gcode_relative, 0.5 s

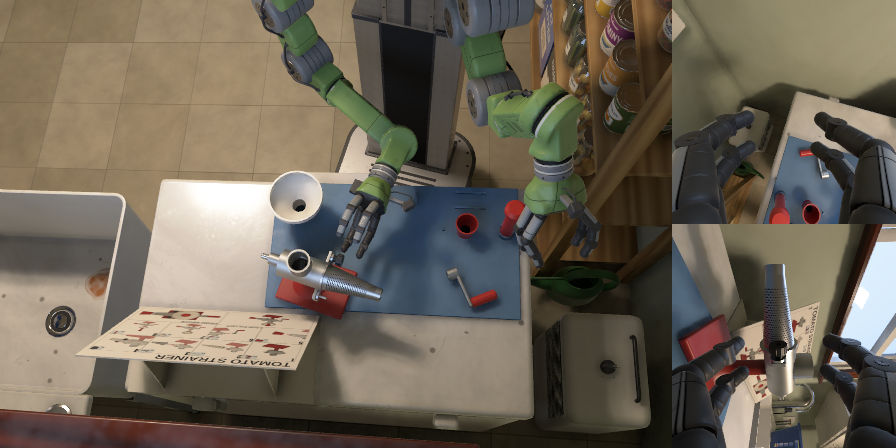R 479 34 141, 99 -12 2, -2 0 100, 82, tips 18 -49 147, 18 49 147, -18 48 146, -18 -49 146. L 451 414 339, 56 32 -77, 50 -87 0, 62, tips 19 39 146, 18 -39 146, -18 -39 146, -18 39 146. Base. Camera 851 258 1424, -29 -20 -94, -31 95 -10

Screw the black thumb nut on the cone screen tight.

T1 G91 G1 X24.3 Y-31.7 Z48.1 A3.4 B29.9 C2.9 S82.1
T2 G91 G1 X0.0 Y0.0 Z0.0 A0.0 B0.0 C0.0 S61.8
